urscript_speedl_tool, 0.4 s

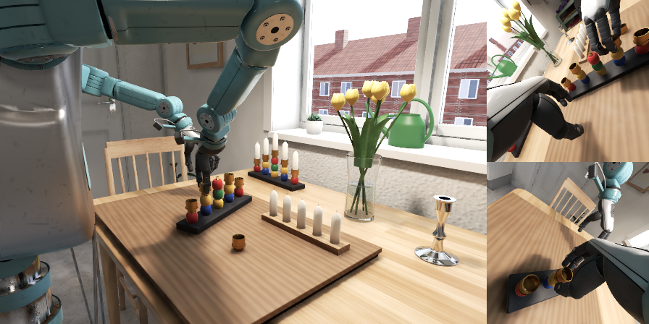R -103 248 802, -1 100 0, -27 0 96, 35, tips 15 21 124, 24 71 125, 6 72 125. L -139 250 991, 0 100 0, -98 0 21, 52, tips 15 -13 124, 24 -80 126, 6 -80 125. Base. Camera 374, 0 23 97, 100 0 0

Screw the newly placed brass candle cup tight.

speedl(in_tool([0.001, 0.002, 0.001, 0.00, 0.01, -0.31]), a=5) # right
rq_move(161) # right
set_thumb([0.000, 0.000, 0.000]) # right
set_index([0.000, 0.000, 0.000]) # right
set_middle([0.000, 0.000, 0.000]) # right
speedl(in_tool([0.000, 0.000, 0.000, 0.00, 0.00, 0.00]), a=5) # left
rq_move(117) # left
set_thumb([0.000, 0.000, 0.000]) # left
set_index([0.000, 0.000, 0.000]) # left
set_middle([0.000, 0.000, 0.000]) # left
set_base([0.000, 0.000, 0.000])
